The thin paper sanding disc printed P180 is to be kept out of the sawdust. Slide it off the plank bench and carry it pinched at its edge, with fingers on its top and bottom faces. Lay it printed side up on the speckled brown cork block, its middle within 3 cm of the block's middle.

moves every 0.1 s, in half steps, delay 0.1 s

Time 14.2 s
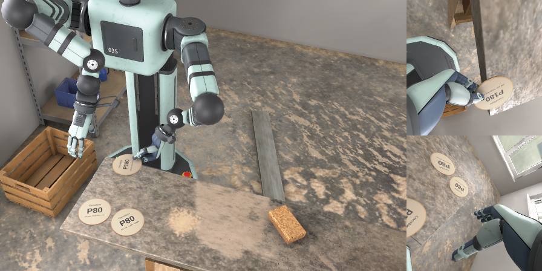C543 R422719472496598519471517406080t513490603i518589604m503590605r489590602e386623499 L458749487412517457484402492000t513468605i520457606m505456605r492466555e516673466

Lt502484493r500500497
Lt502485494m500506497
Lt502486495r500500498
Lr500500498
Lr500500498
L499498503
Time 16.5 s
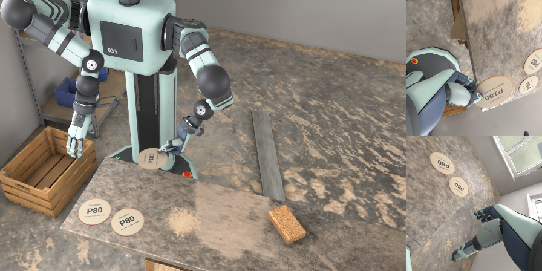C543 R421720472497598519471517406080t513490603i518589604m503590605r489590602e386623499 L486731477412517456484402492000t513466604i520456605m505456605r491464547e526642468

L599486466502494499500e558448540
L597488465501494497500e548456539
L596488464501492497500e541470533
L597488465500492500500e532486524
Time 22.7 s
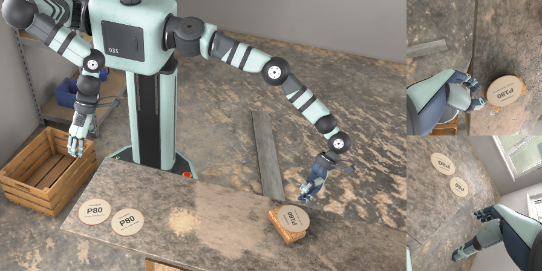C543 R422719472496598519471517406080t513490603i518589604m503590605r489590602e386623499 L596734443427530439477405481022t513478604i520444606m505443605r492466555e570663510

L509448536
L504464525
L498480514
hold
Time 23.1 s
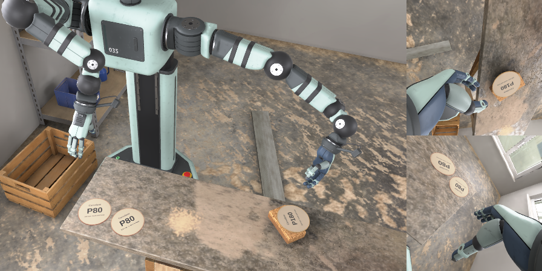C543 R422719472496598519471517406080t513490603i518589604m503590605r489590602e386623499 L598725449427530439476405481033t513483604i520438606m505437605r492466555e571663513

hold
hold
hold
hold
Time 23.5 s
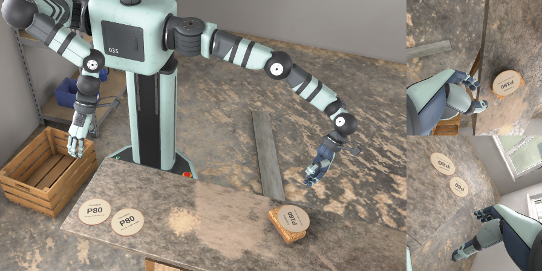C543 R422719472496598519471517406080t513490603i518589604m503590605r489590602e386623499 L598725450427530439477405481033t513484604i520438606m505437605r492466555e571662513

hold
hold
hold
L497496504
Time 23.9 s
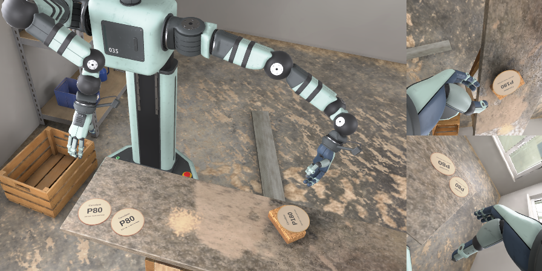C543 R422719472496598519471517406080t513490603i518589604m503590605r489590602e386623499 L598725450427530439477405481033t513484604i520438606m505437605r492466555e571662513

hold
hold
hold
hold
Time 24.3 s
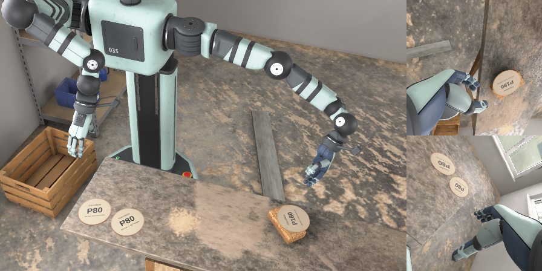C543 R422719472496598519471517406080t513490603i518589604m503590605r489590602e386623499 L598725450427530439477405481033t513484604i520438606m505437605r492466555e571662513

done
